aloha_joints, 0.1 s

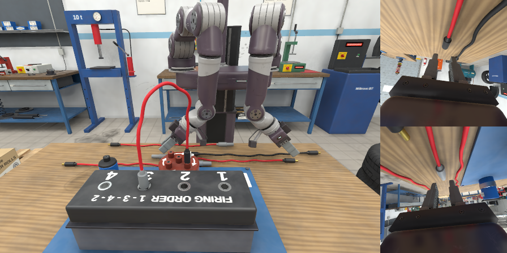R joints -19 60 22 106 102 -42 13, 330 -251 57, -3 -71 -71, 100 -4 0, 29. L joints -22 58 28 99 105 -44 7, 353 235 58, 3 72 -70, -100 4 0, 29. Torso joints 851. Base. Camera 961 -129 425, -91 -3 -41, -3 100 -1
[-0.379, 1.006, 0.487, 1.733, 1.830, -0.773, 0.115, 0.31, -0.332, 1.052, 0.390, 1.856, 1.788, -0.739, 0.219, 0.31, 0.851, 0.000, 0.000, 0.000]

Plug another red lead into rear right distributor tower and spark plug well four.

[-0.380, 1.074, 0.493, 1.675, 1.813, -0.761, 0.129, 0.31, -0.329, 1.118, 0.404, 1.796, 1.762, -0.734, 0.249, 0.31, 0.851, 0.000, 0.000, 0.000]
